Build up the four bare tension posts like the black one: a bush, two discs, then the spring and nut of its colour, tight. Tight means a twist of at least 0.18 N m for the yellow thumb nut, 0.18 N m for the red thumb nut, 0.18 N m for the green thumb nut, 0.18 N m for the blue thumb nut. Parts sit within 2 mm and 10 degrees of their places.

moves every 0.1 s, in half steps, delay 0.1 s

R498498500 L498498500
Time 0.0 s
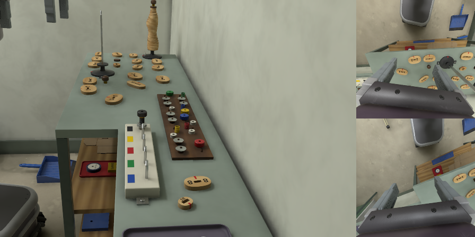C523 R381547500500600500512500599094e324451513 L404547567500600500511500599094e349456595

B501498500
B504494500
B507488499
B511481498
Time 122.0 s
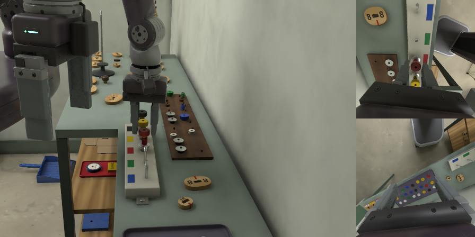C523 R468547356500600500521500598094e412452374 L488590445500600500402500482033e460470455

L498498500502386500500
L498498500500402500488
L498500502500478500500
L498500502500562500500
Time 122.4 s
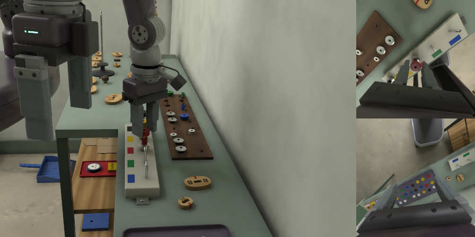C523 R468547356500600500521500598094e412452374 L488590445500600500438500421025e460470455

L498500502500606498500
L498500502498616500495
L498500502500616500500
L498500502500618500500
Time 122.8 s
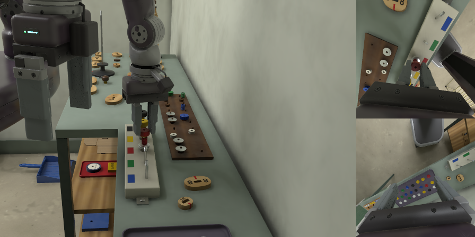C523 R468547356500600500521500598094e412452374 L488590445500600500402500483025e460470455

L500500502500616500500
L500500502500616500500
L500500502500614500500
L500500502500616500500
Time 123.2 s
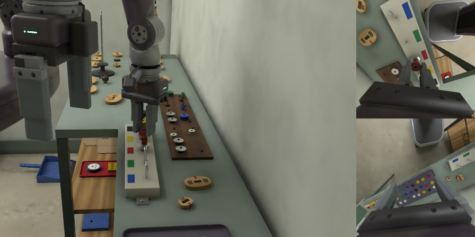C523 R468547356500600500521500598094e412452374 L487590445500600500421500561025e460470455

L500500502500616500500
L500500502500616500500
L500500502500614500500
L500500500500616500500
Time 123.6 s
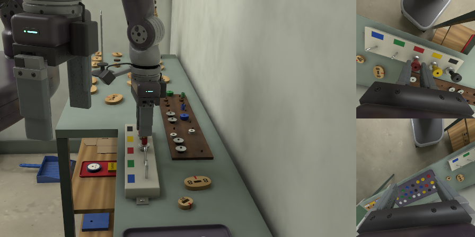C523 R468547356500600500521500598094e412452374 L487590445500600500493500600025e460470455

L500500500500616500500
L500500500498616500500
L500500500498614500500
L500500500500614500500
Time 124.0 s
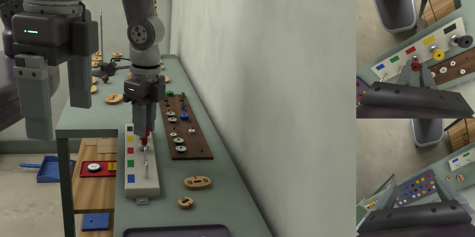C523 R468547356500600500521500598094e412452374 L487590445500600500569500572025e460470455

L500500500500614500500
L500500500500616500500
L500500500498616500500
L500500500498616500500
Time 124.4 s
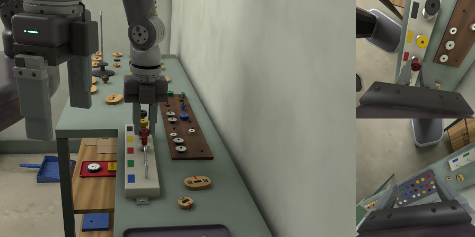C523 R468547356500600500521500598094e412452374 L487590445500600500600500497025e460470455

L500500500498614498500
L500500500500616498500
L500500500500614498500
L498500500500614500500
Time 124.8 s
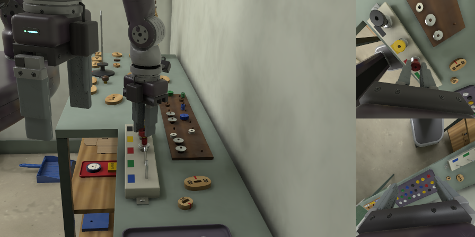C523 R468547356500600500521500598094e412452374 L488590445500600500572500431025e460470455

L498500500498616500500
L498500500498608500500
L498500500500568500500
L498500500500528500500
